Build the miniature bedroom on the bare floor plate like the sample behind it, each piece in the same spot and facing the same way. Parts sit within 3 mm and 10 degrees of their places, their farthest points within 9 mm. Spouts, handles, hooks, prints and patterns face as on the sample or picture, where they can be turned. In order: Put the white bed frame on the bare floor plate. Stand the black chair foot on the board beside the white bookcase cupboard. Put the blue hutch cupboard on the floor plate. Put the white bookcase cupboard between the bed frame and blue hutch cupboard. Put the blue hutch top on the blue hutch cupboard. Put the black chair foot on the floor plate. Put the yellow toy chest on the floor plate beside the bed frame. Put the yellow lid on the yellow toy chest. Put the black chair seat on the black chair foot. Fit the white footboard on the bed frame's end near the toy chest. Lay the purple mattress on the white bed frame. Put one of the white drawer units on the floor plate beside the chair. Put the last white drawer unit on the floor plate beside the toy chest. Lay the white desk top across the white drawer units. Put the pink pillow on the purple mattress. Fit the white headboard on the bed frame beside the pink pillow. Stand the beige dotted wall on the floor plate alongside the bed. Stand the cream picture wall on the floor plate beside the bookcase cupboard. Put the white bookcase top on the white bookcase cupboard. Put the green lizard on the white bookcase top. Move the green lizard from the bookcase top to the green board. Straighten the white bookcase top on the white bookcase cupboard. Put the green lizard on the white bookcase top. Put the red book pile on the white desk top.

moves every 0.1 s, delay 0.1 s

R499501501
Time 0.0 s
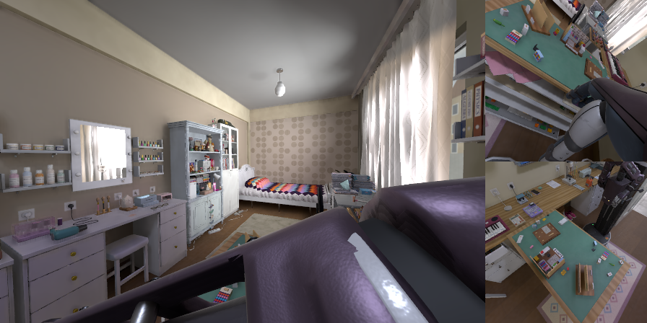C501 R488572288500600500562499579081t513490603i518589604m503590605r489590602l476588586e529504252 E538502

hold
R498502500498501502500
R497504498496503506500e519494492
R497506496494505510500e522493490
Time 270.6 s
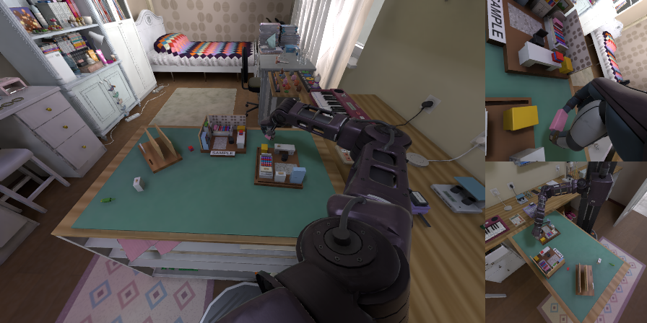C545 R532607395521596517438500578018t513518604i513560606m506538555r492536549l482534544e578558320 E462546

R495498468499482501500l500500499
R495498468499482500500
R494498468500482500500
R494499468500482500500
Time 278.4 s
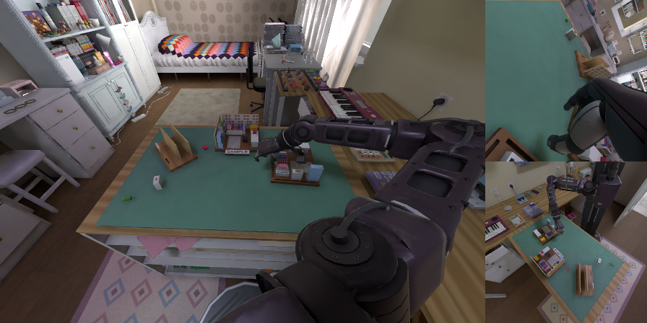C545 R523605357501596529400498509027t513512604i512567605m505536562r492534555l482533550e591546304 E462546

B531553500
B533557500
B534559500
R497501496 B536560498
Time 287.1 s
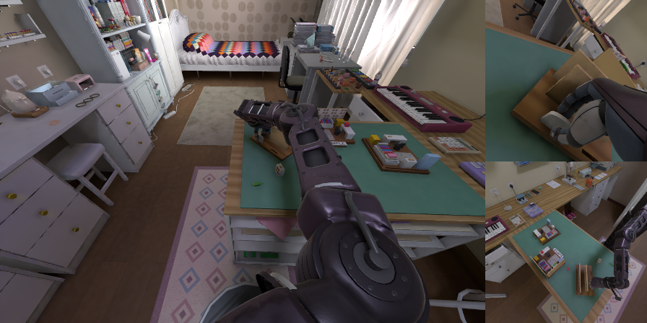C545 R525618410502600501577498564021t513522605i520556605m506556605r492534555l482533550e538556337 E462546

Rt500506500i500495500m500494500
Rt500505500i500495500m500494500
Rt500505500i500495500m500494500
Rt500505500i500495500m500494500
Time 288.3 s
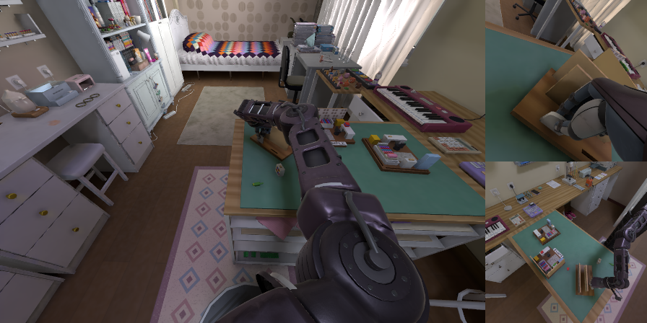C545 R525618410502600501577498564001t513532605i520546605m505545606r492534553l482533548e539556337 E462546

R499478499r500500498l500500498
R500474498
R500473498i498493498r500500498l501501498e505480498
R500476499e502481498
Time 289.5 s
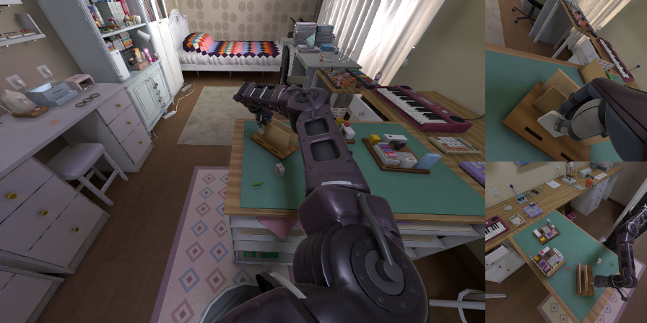C545 R525602410502600501577498564001t513532604i520546606m505545606r492535548l482534543e541546336 E462546

R500479498e501480500
R500475498e501477500
R500476499e501477500
R500477499e500476500
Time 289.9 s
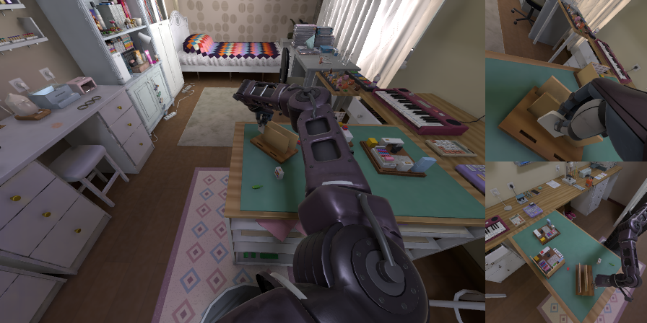C545 R525600410502600501577498564001t513532605i520546606m505545606r492536547l482535543e541546336 E462546

R500480499e500478500
R499487498e500482500
hold
hold
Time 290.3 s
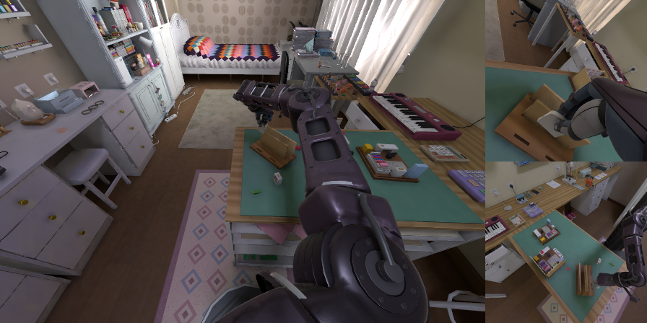C545 R525601410502600501577498564001t513532605i520546606m505545606r492536547l482535543e541546336 E462546

R500500499
hold
hold
B501499497
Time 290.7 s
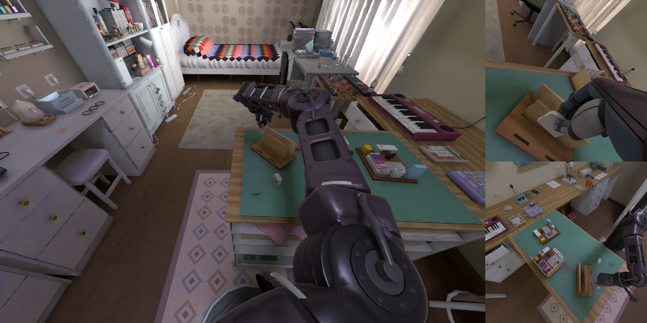C545 R525602410502600501577498564001t513532605i520546606m505545606r492536547l482535543e541546336 E462546

B504494486
B507485470
B510476453
B513469442
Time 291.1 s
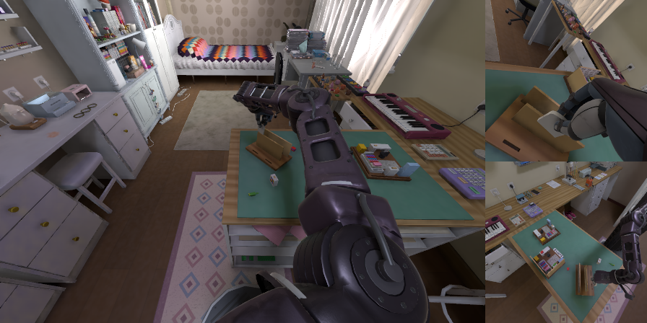C545 R526601410502600501577498564001t513532605i520546606m505545606r492536547l482535543e546547338 E462546

B514466435
B514466435
B512469441
B511474450
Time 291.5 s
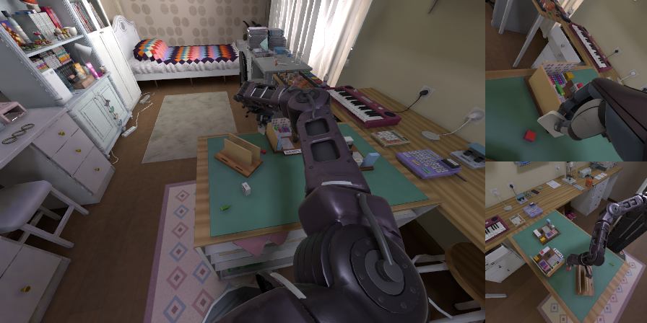C546 R525602410501600501577499564001t513532605i520546606m505545606r492536547l482535543e541546335 E462546

B508482465
Rt500514495 B504491482
hold
hold
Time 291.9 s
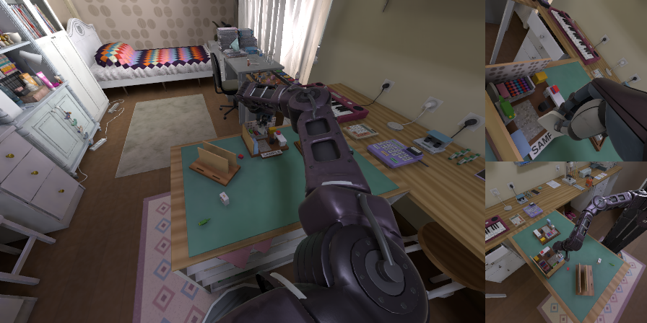C546 R525602409501600501577499564001t513532605i520546606m505545606r492536547l482535543e540546335 E462546

hold
hold
hold
hold
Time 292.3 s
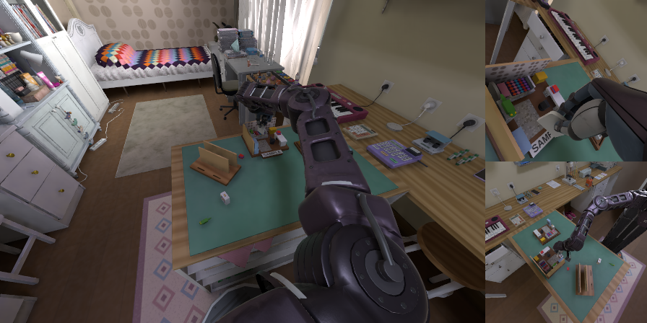C545 R525602410502600501577498564001t513532605i520546605m505545606r492536547l482535543e541546336 E462546

hold
R510501495500495500500
R521504493499490499500
R530506490498486499500
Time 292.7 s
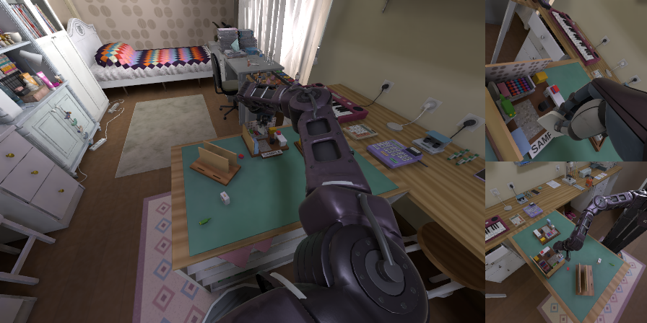C545 R527602409502600501575498566001t513532605i520546605m505545606r492536547l482535543e544546336 E462546

R534507488498484499500
R537507486498482499500
R538507486498481498500
R538507486499481498500
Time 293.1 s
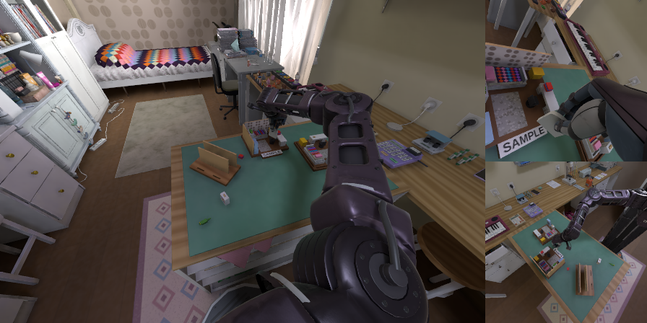C545 R541605405504600499558499581001t513532605i520546605m505545606r492536547l482535543e563547330 E462546

R538508487499482498500
R538508487499482498500
R538508487499481498500
R539508486499481498500
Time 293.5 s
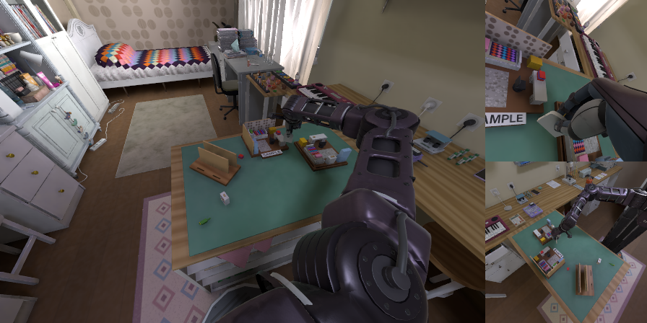C545 R557608400508600499533499594001t513532605i520546605m505545606r492536547l482535543e579551320 E462546

R538508486499481498500
R538507487499481498500
R538508487500481498500
R538509487500481497500e516511476
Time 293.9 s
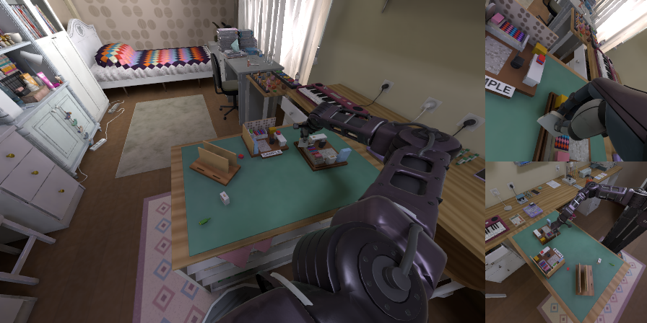C545 R574611394511599500506500600001t513532605i520546605m505545606r492536547l482535543e591555308 E462546

R537511487500482497500e512512481
R533516488500483497500
R527520490500485498500
R516523494500490498500t500514495i499492497m499493497
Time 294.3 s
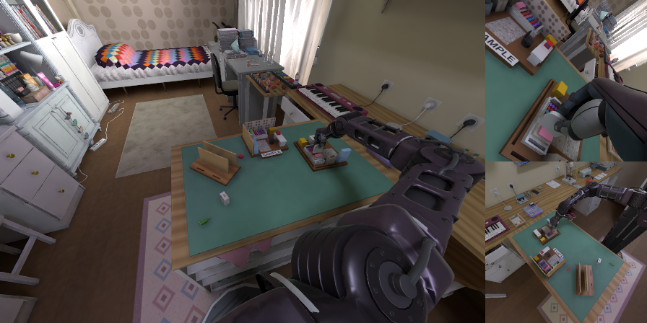C545 R592617388514599504477500597001t513532605i520546605m505545606r492536547l482535543e597560299 E462546

R505523498500495499500
R500515499
R499505500
hold
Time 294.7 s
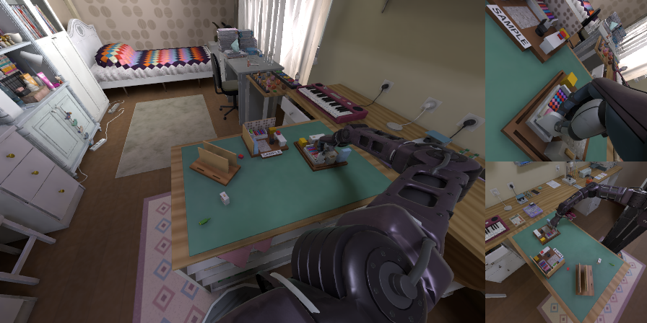C545 R595624387515599505470500595001t512532605i520545605m505546606r492536547l482535543e596560300 E462546

hold
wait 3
R498501500
hold
hold
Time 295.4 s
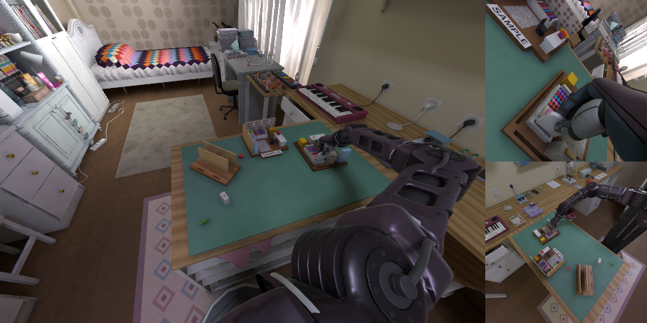C545 R595624388515599505470500595001t512532605i520545605m505546606r492536547l482535543e596560301 E462546

hold
R500503499503504498500
R500505498506508498500
R499505498505506499500
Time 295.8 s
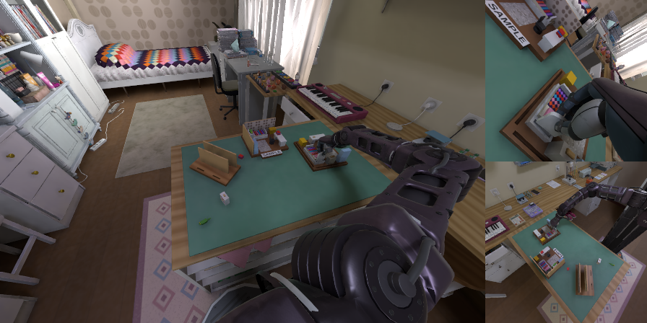C545 R595625388517598507474498596001t512532605i520545605m505546606r492536547l482535543e596560300 E462546

R499504499
R499504500
R499504500
R498503499e499495503
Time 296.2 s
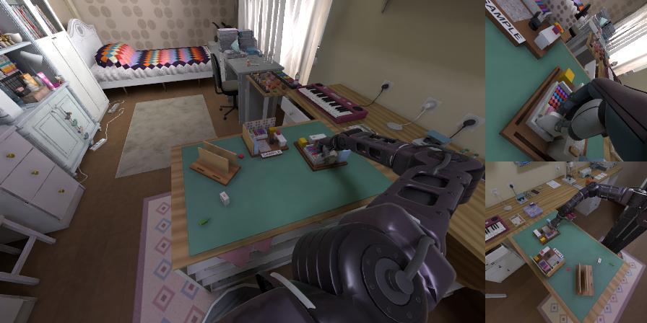C545 R595627388517598509477495597001t512532605i520545605m505546606r492536547l482535543e596560299 E462546

Rt502514496i498492497m500492496e499493504
R499502499499500502500
R500503500498500505500
R501503501498500507500
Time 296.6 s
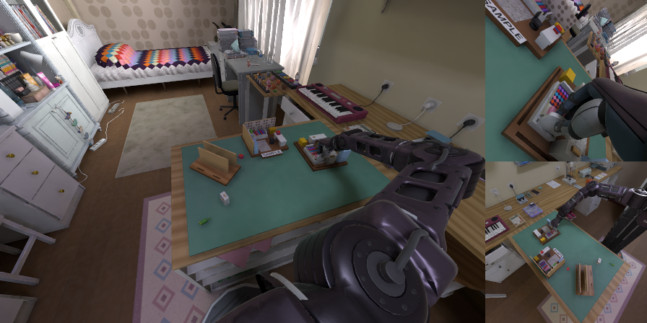C545 R595627387515599508477495597001t512532605i520545605m505545606r492536547l482535543e596558301 E462546

R502502501499500506500
R502502500499500505500
hold
R501503500500500502500
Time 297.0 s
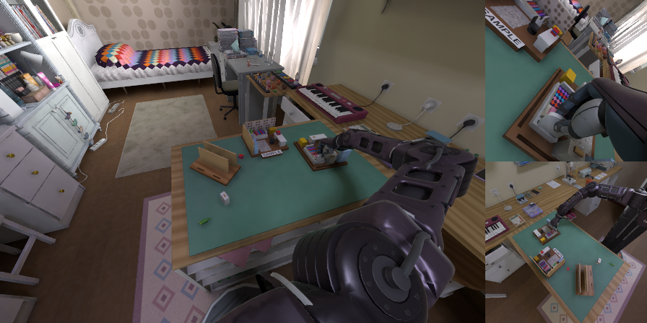C545 R596627388507600506478495597001t513532605i520545605m505545606r492536547l482535543e595559302 E462546

hold
hold
hold
R500502499500500499500
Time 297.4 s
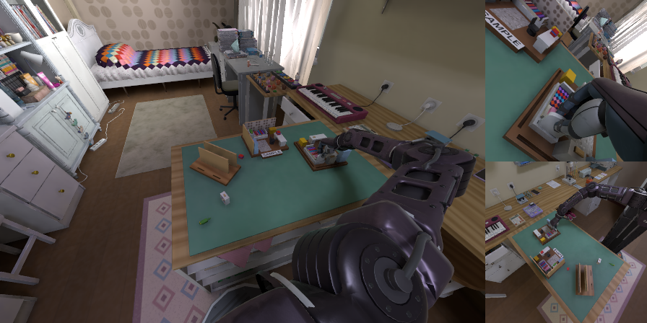C545 R596628388505600507478495597001t513532605i520545605m505545606r492536547l482535543e595559303 E462546

R499501498501499498500
R498501498
R497502499
R499503499499500503500e498497504
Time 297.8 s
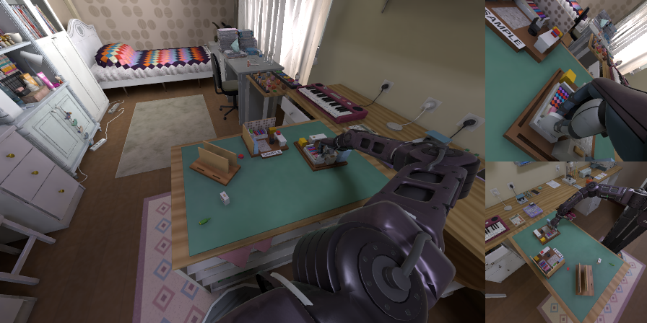C545 R595627388507599508477494597001t513532605i520545605m505545606r492536547l482535543e596559301 E462546

R501503500498500506500
R502503500498500507500
R503503501498500507500
R503504501498500506500
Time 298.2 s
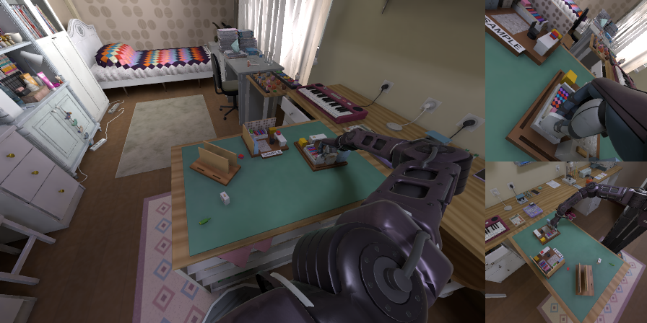C545 R596628388497600505477495597001t513532605i520545605m505545606r492536547l482535543e594559304 E462546

R503504500499500504500e496498506
R502504500t501515494i497492496m500494498
hold
hold
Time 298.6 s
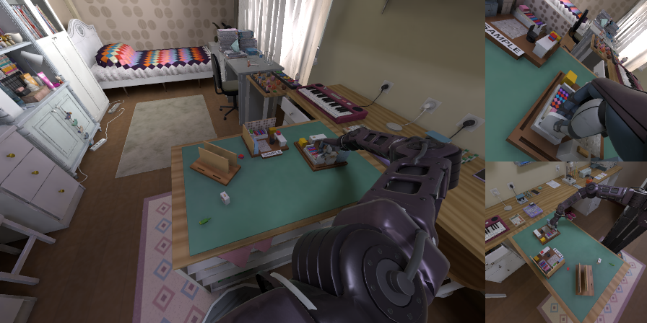C545 R597628388494600504477494597001t513532605i520545605m506545606r492536547l482535543e593559306 E462546

hold
R500503498501499499500
R499502497502499499500
R498501497
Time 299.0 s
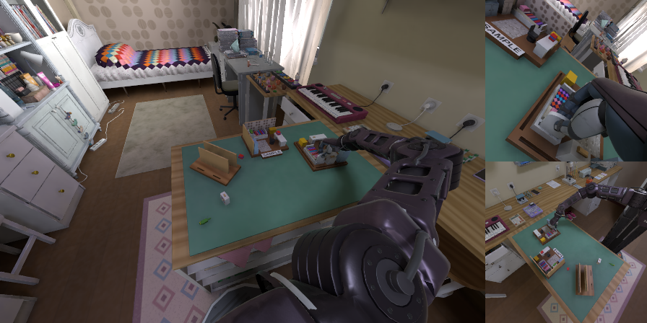C545 R596628388494600505476494597001t513532605i519546605m506546606r492536547l482535543e593559305 E462546

R498502498
R499504498499500503500
R500504499498499506500
R501503499498500507500
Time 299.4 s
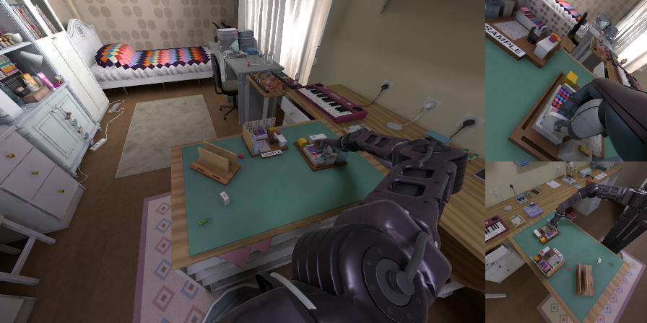C545 R596628387492600505476493597001t513532605i519546605m506546606r492536547l482535543e594559304 E462546

R502502500498500506500
Rt501513495m498492496
R500502500500500501500
hold
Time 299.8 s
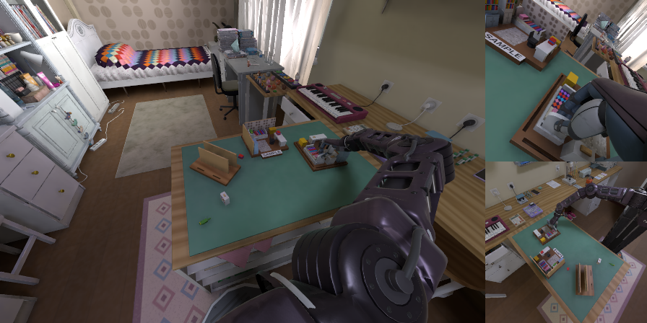C545 R596628387485599503477493597001t513532605i519546605m506545606r492536547l482535543e592558308 E462546

hold
hold
R501503500
Re501506499
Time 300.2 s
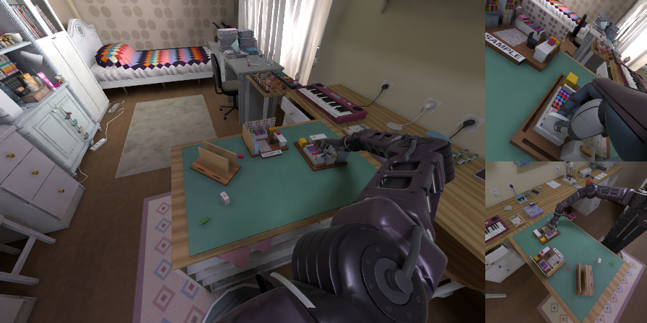C545 R596628388485599504477493597001t513532605i519546605m505545606r492536547l482535543e591558308 E462546

Re504510495
Re507512492
Re507515491
Re507518492
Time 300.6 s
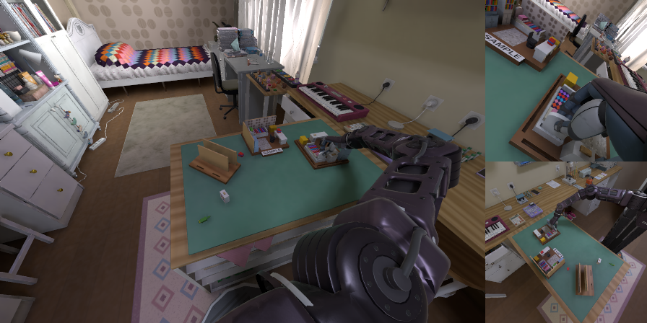C545 R597622388484599504477493597001t513532605i519545605m505545606r492536547l482535543e594558305 E462546

Re506517492
R500503499t500514495i499492497m500493497e505517493
Re504515495
Re503513496
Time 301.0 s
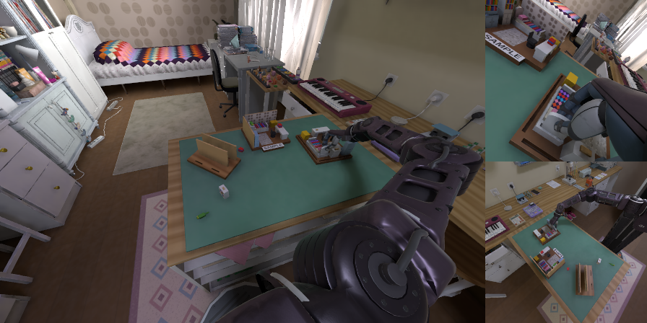C545 R597615388484599504477492597001t513532605i519546605m505545606r492536547l482535543e595557303 E462546

Re503512497
R500504499e502512497
Re501510498
Re501506500
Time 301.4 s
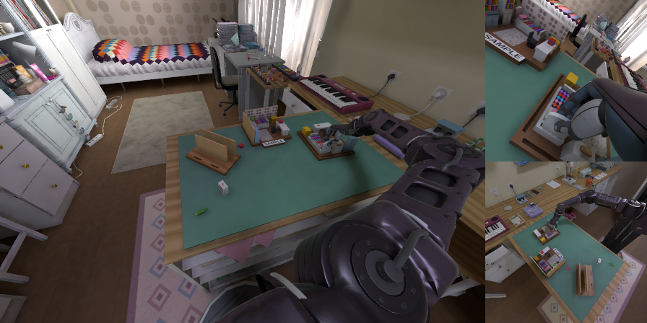C545 R597609388484599504477492597001t513532605i519546605m506545606r492536547l482535543e597556301 E462546

hold
hold
hold
R502504500499500501500
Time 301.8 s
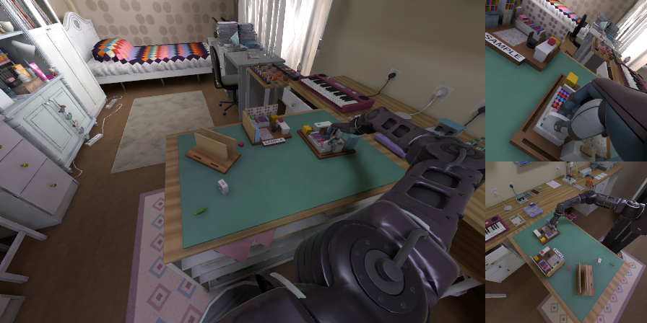C545 R596608388484599504477492597001t513532605i519546605m506545606r492536547l482535543e597556300 E462546

R503505500499500503500
R503505500
hold
hold
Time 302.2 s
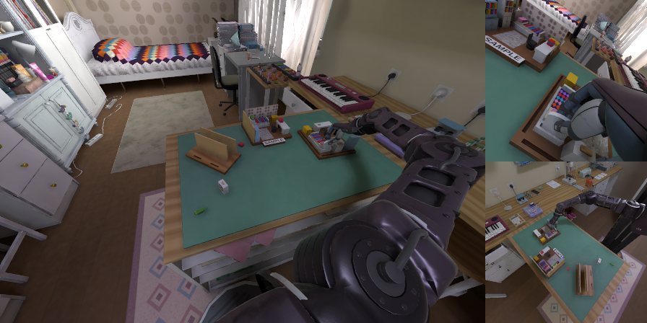C545 R597608388481598503477492597001t513532605i520546605m506545606r492536547l482535543e596556302 E462546

R501503499t499517494i498491496m499491496
R500502500499499499500t501527487i497486493m498486493l500500501
R499501500t503533482i496483491m498483490
R499500500500499500500i497482491
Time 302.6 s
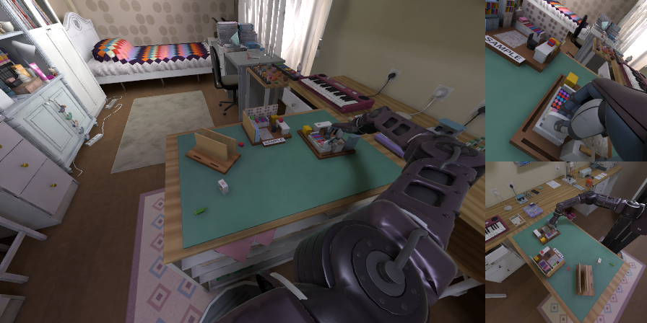C545 R597608388482598502476493597000t513533605i519545605m506545606r492536547l482535543e596556302 E462546

Rt503533481
R499501499i496483491l500500499
hold
hold
R498501499
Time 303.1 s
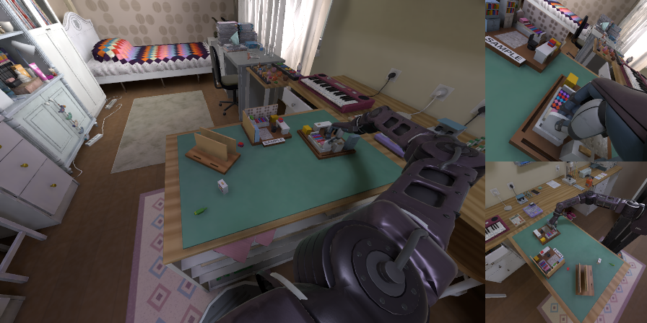C545 R597608388482598503475493597000t512533604i519545605m505545606r492536547l482535543e596556301 E462546

R497501499
R496501499500499500500
R496501499
R496501499
